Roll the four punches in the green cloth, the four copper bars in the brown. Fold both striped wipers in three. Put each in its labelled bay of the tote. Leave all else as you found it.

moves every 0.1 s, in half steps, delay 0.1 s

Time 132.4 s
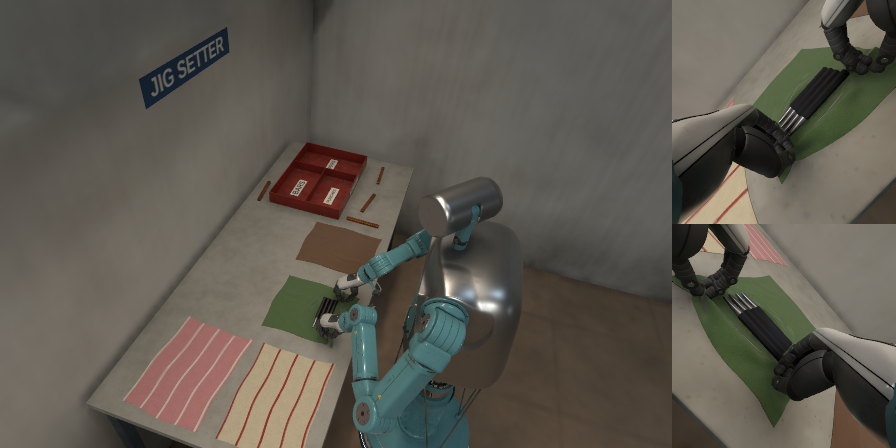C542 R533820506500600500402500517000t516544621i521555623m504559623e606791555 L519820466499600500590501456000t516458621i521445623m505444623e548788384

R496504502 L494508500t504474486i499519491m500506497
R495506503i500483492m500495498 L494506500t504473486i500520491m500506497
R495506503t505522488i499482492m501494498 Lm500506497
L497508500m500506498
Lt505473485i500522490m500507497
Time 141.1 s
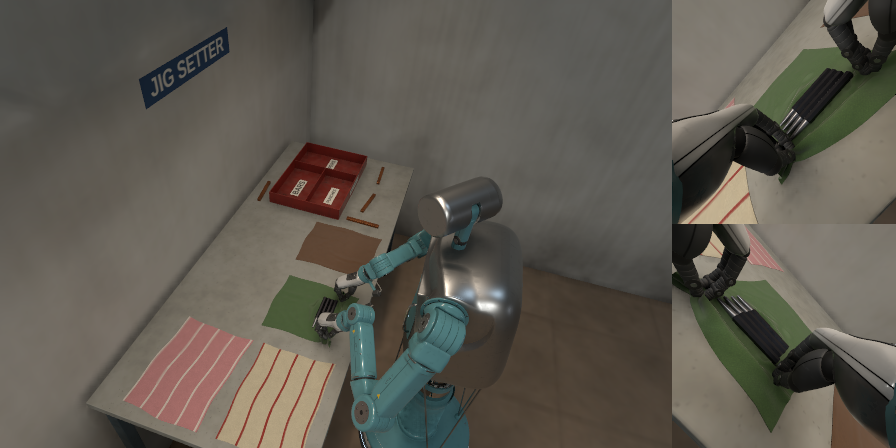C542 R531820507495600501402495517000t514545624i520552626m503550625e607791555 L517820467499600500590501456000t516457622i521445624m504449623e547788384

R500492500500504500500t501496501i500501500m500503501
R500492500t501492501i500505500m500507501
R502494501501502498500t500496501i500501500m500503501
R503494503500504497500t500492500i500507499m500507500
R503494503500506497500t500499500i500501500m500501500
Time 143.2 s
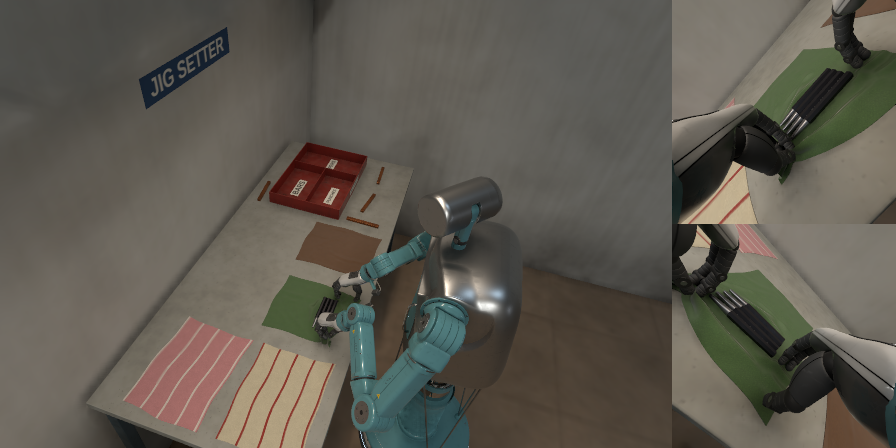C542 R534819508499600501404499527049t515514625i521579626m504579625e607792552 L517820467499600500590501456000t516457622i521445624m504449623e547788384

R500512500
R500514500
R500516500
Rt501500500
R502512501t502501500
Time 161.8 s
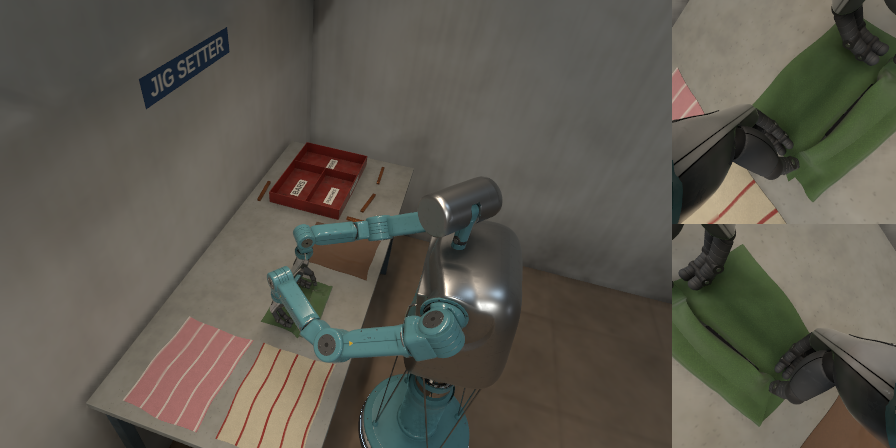C542 R500815519559580485423561519016t515531624i521562625m504562625e560763544 L486815476556580477574439470017t515469625i521438626m504437625e520764420

R489494504502500507500i500502500m500503500 L489494504502502507500t500501500i500499500m500499500
R490494505502500507500t500497500i500503500m500503500 L490494502503502508500t500504500i500496500m500496500
R489492504503500508500t500497500i500503500m500503500 L490492502503500508500t500502500i500498500m500499500
R492490503502500510500 L492492501503498508500t500504500i500497500m500497500
R496488502501500511500t500497500i500503500m500503500 L493490499505500510500t500502500
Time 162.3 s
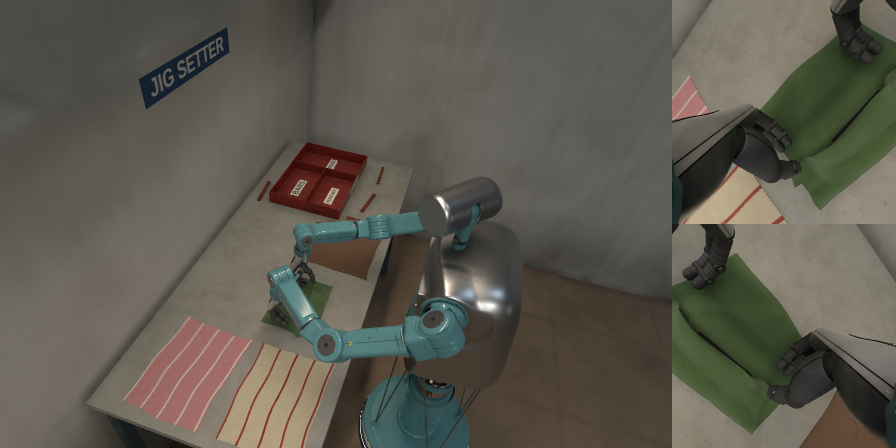C542 R497814520554583487419556520027t515526624i521568625m504568625e560763544 L484814477551583479577445469026t515474625i521433626m504433625e519764419

R497488503502500513500 L495488496504500511500t500503500i500497500m500497500
R497488503505500512500t501497500i500502500m500502500 L497486497505500512500i500498500
R499488502504500511500 L498486496505500512500t500503500i500498500m500497500
R502488501502500513500t500498500i500502500m500502500 L498488496504498511500m500498500
R502486501502502513500 L498488496505498510500i500498500m500498500
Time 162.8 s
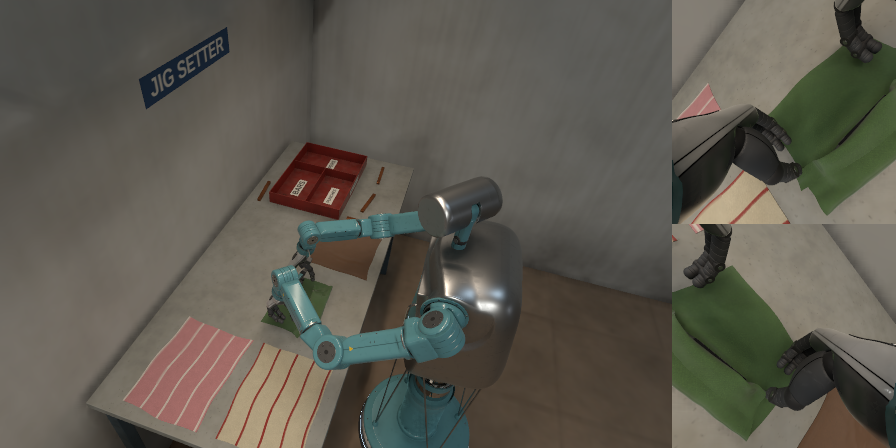C542 R496811521545589489414546522034t515523624i521571625m504571625e563765548 L482811476542589483582454467033t515477625i521429626m504429625e519765414

R502486501504502511500t500498500i500502500m500502500 L500488497505500510500t500502500i500498500
R500486503502500510500 L498486496504500511500i500498500m500498500
R502488501502500510500t500498500i500502500m500501500 L498486496504500511500t500502500i500498500
R502488501504500511500 L498486496504500511500
R502488501504502511500t500498500m500501500 L500486494505498510500t501502500i500498500m500499500
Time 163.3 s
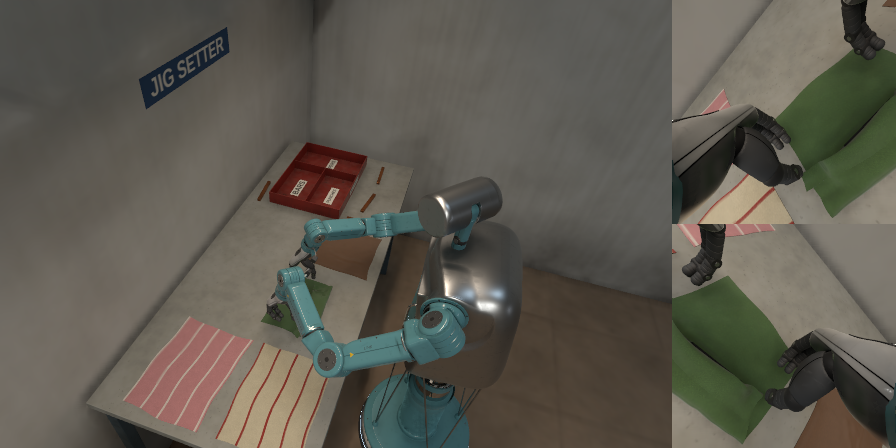C542 R496808521536593491410537523038t515521624i521573625m504573625e566766552 L481808475535593486586463466038t515479624i521427626m504427625e520766410

R502486501502502513500 L500488494505498510500i500499500m500499500
R502488501502500510500 L501488496505500510500
R503492503502500507500 L500490497503500508500
R502494501502500504500 L500494497
L498498499500500503500
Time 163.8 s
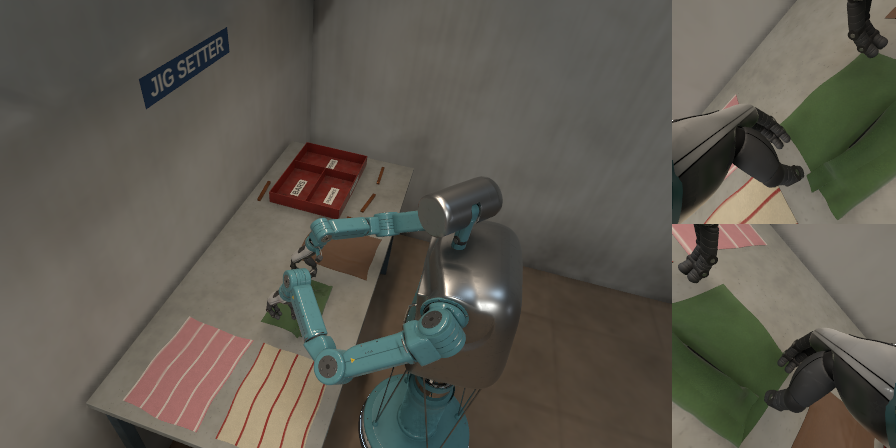C542 R496804522527596493407527525041t515519624i521575625m504574625e569768554 L481804474526596490590472465041t515481624i521425626m504425626e520767405

L500500500
hold
hold
Rt500499501i499502501 L500500500
Rt500493502i499510502m500492497
Rt500482501i497519501m501478480
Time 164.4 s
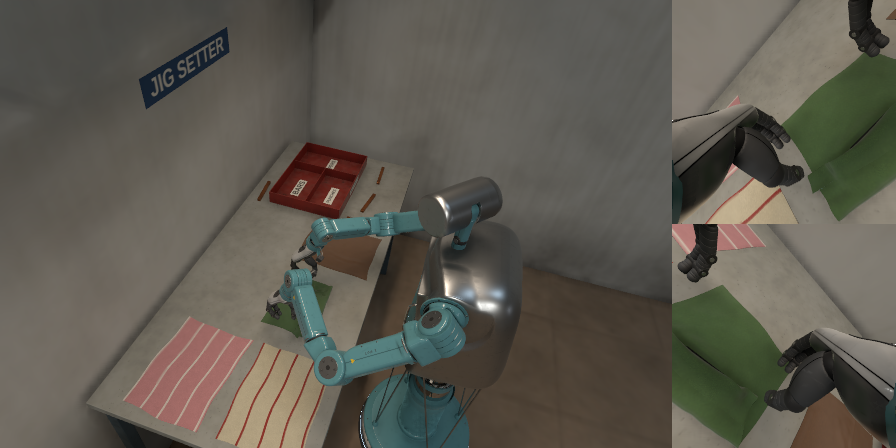C542 R496804522525597493407526525042t515518624i521575625m504574625e569768555 L481804474524597490590474465041t515481624i521425626m504425626e520768405

Rt500475499i495522499m502471461
Rt500477497i495520497m502480456
Ri497512497m501493473
Rm501499489
Rm500500496
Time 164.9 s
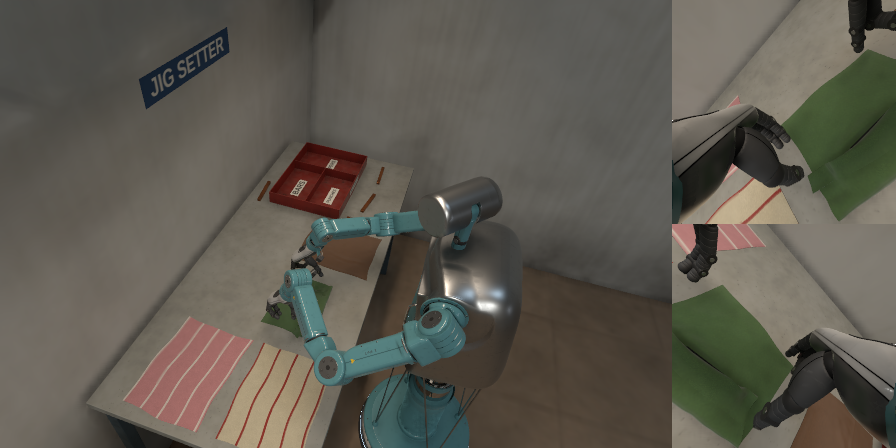C542 R496804522525597493407526525069t515490623i515604624m506544578e569768555 L481804474524597490590474465041t515481624i521425626m504425626e520768405

hold
hold
Lt500503501i500495501m500504498
Lt500513501i498485501m500518487
Lt500523500i496479500m501529468
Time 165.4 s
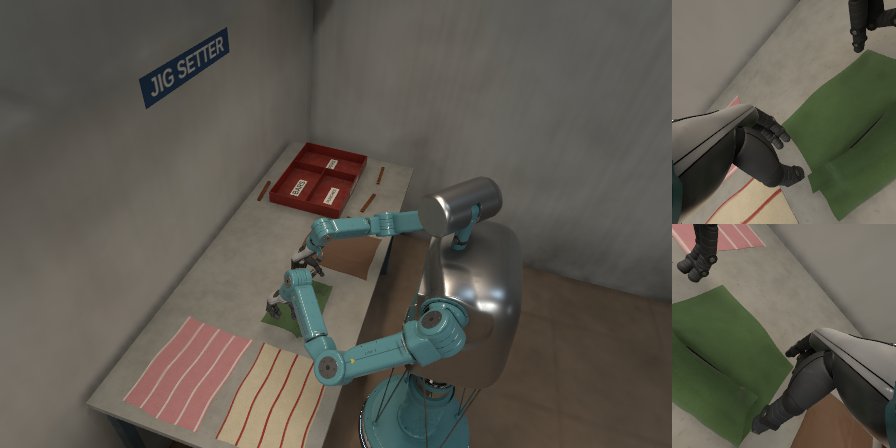C542 R496804522525597493407526525070t515488623i515603625m506544574e569768555 L481804474524597490590474465044t515483625i521422626m504428624e520768405

Lt500526498i495476497m502524459
Lt500519497m502512465
hold
Li499497499m500500492
hold
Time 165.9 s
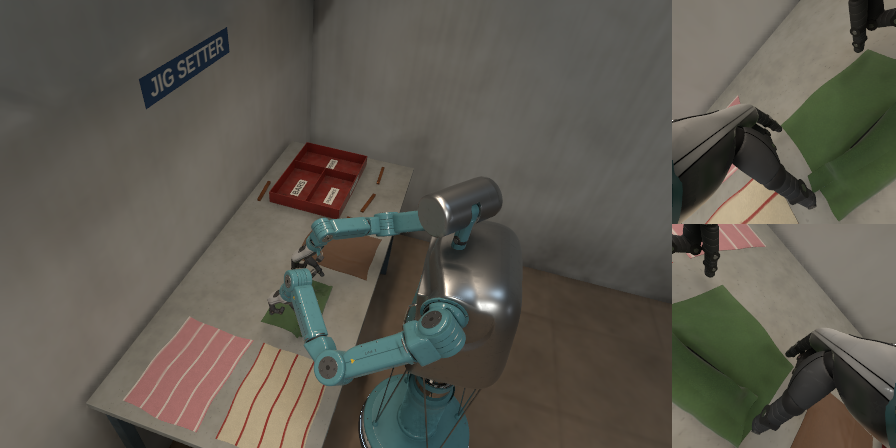C542 R496804522525597493407526525070t515488623i515603625m506544574e569768555 L481804474524597490590474465070t515511623i516395624m506457577e520768405

hold
R503500497499500502500t501508502i500497501 L504500501502498501500t500492502i500508502
R507500495496502505500t501511502i500495501 L509500505504498501500t500489502i500511502
R512502492495502509500t500509501 L519500509509498502500t500491501i500510501
R516500488494502510500t500505500i500497500 L525500511511496502500t500495500
R519502485491502511500i500497500 L528502514513494503500t500496501i500504501
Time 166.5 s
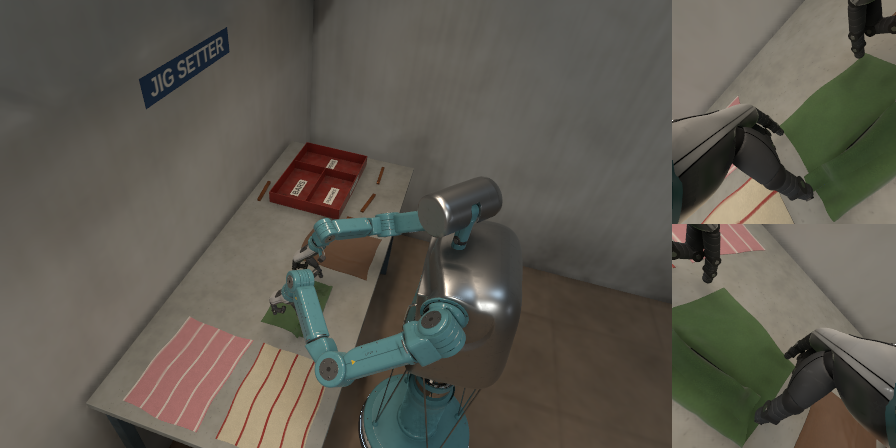C542 R497804521522597491406524525058t515498625i515598626m506544574e571769555 L483804475523597494591476465058t515503625i515405625m506456574e521769404

R519502482491502511500t500502500i500499500 L529502515515494505500t500499500i499500500
R520504483491504511500t500510501i500491501m500499498 L529504515515496505500
R520504483491504511500t500501500i500499500m500499500 L531504513513496503500
R520506483492502512500t500507501i500494501m500500499 L531506513513494503500
R519506485492502512500t500495500i500503499m500500501 L529506515515494505500i501500500
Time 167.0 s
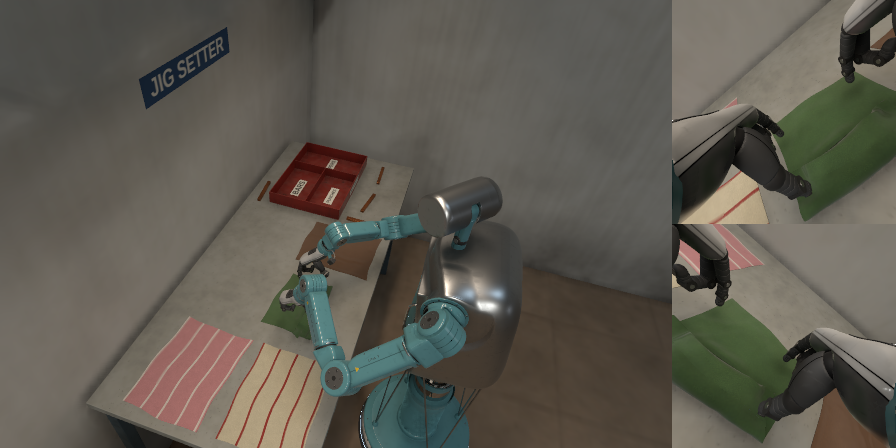C542 R502805516512598483405516526048t515504625i515591626m506543573e578775558 L490805479520598507593484467055t515500625i515406625m506456574e526774401

R517508483491502511500 L529508515513496506500
R519510482491502511500t500495499 L528510514512496505500
R519512482492502512500e529516506 L528512514512496505500e519516487
R516514482492502512500 L528514514513498506500
R513520485494502510500 L523520510512498505500
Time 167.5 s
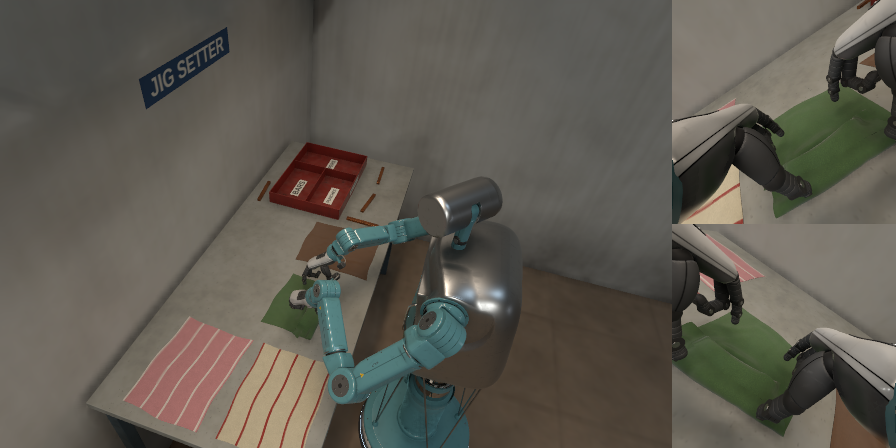C542 R506807512503597476404509527053t515500625i515594626m506543574e586780559 L497807483515597518595491470055t515501624i515406625m506456574e531780399

R512526486495502509500 L519524509510498504500
R510528488496502507500 L515528507507498504500
R508530488496502507500 L513530506506498502500
R506530490 L512532505506498502500
R504530493497502503500 L510530504506500502500
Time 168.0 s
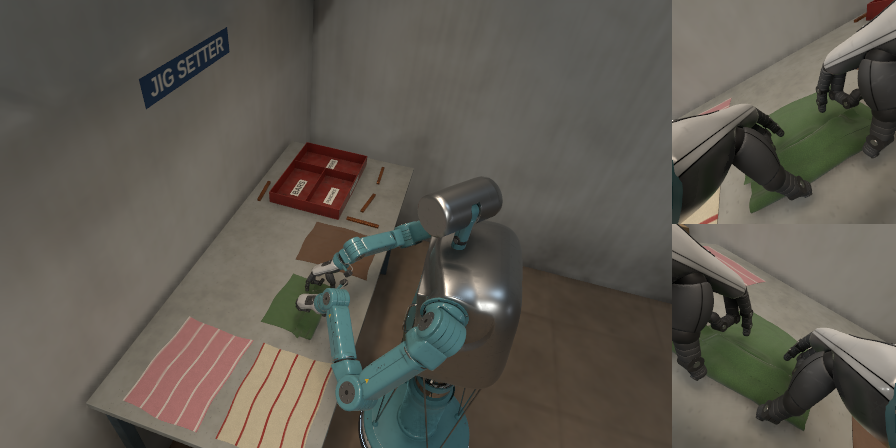C542 R509813508493596472404501528054t515500624i515594625m506543574e593784558 L502813486511596527596498471055t515501624i515406625m506456574e537784396

R502522494497502503500 L507524504503500503500
R503516497 L504514501
R501508498 L502506501
L500502500
hold
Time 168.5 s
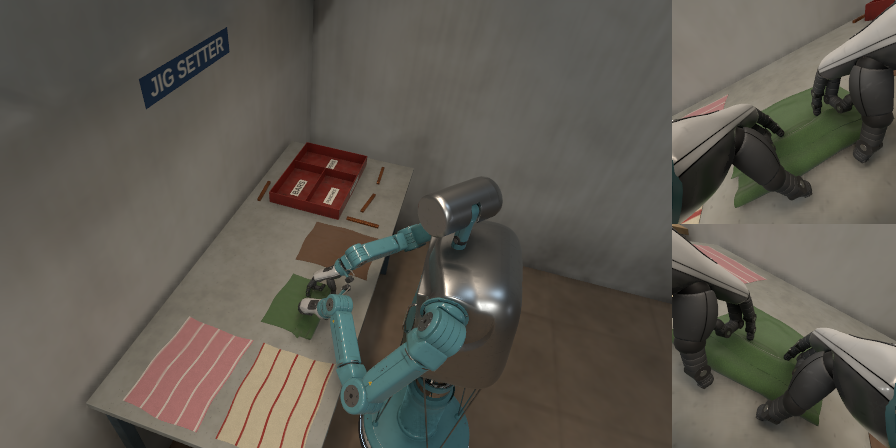C542 R509818506491595470404500529054t515500624i515594625m506543574e596786557 L504818487509595529596500471055t515501624i515406625m506456574e540786395

hold
L500500500
R500502500t500502500i500499500 L500502500i500501500
Rt500501500 L500504500t500499500
R500504500 L500506500
R500504500
R500504500 L500502500
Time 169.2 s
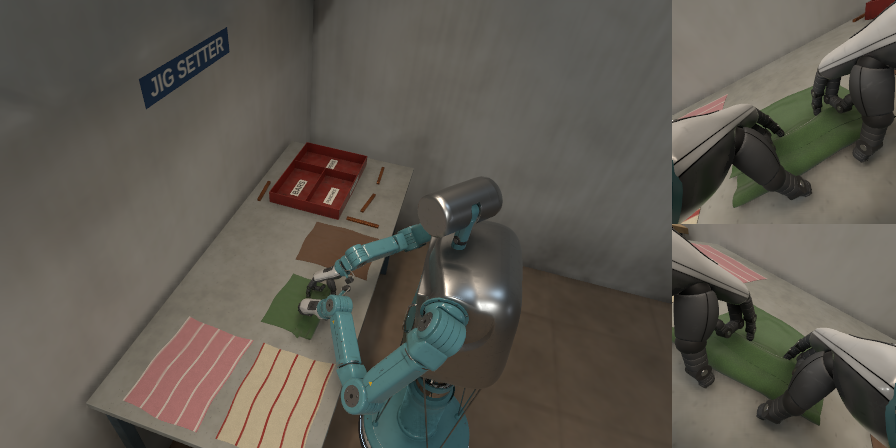C542 R510819506491595470404500529052t515501624i515593625m506543574e596786557 L504819487509595529596500471054t515500624i515407625m506456574e540787395

L500502500
hold
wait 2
Rt500502500i500499500 Lt500499500i500502500
Rt500507501i500494501m500500499 Lt500494501i500507501m500500499
Rt500502500i500499500m501500500 Lt500499500i500502500m501500500
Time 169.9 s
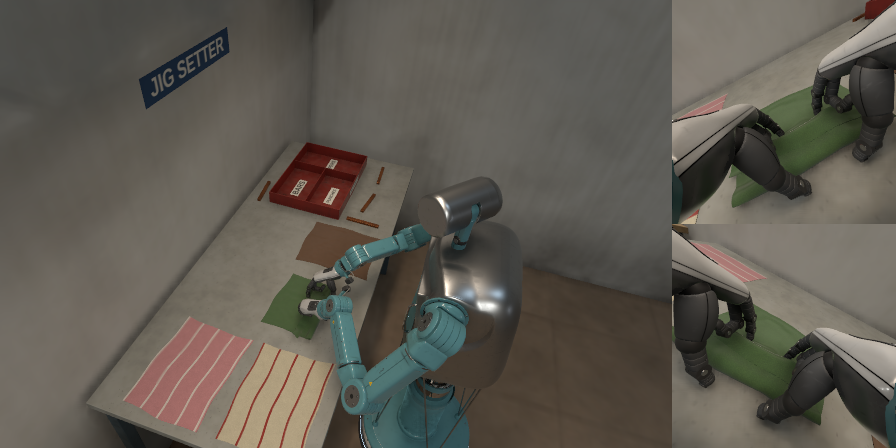C542 R510819506491595470404500529051t515502624i515592626m506543574e596786557 L504819487509595529596500471052t515499625i516408625m506456574e540787395

Rt500506500i500495500m500500499 Lt500494500i500506500m500500499
Rt500500499i500501499m500500501 Lt500501499i500500499m500500501
Rt500501500i500499500 Lt499500500i500501500
Rt500506500i500494500m500500499 Lt500495500i500506500m500500499
Rt500502500i500498500m500501500 Lt500499500i500502500m500501500
Rt500505500i500495500m500500499 Lt500496500i500505500m500500499
Rt500510500i500490500m500500497 Lt500491500i500509500m500500497
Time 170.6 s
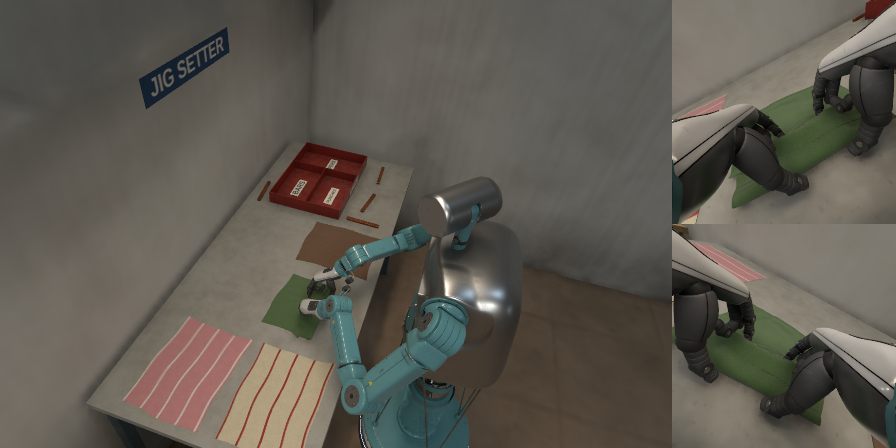C542 R509819506491595470404500529041t515509624i515586626m506543574e596786557 L504819487509595529596500471043t515493625i516416625m506456574e540787395

Lt500490500i500511500m500500497
Rt500513499i501487499m500500497 Lt501488499i501513499m500500497
Rt501513498i501487498m500500497 Lt501487498i501514498m500500497
Rt501513498m500500497 Lm500500497
Rt501514498i501486498m500500497 Lt501487499i501515498m500500497
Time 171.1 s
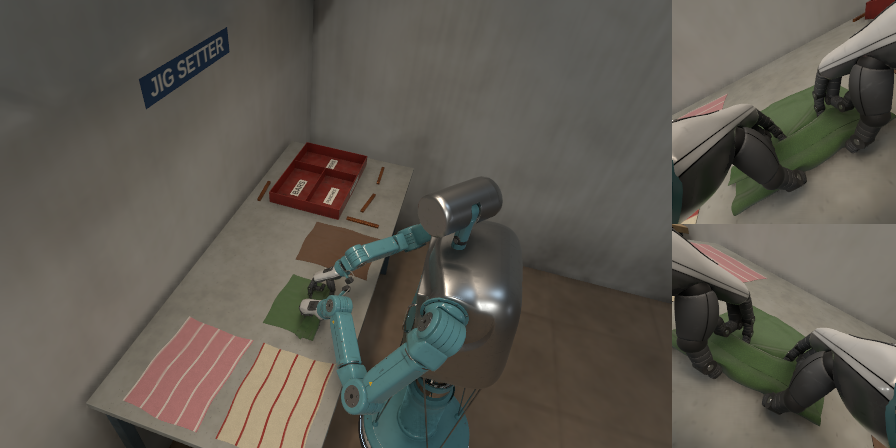C542 R510819506491595470404500529034t515514624i515581625m506544569e596786557 L504819487509595529596500471035t515488624i515421626m506456569e540787395

Rm500500497 Lt500486499m500500497
Rm500500497 Lm500500497
Rm500500497 Li501515498m500500497
hold
Rm500501498 Lm500499498
hold
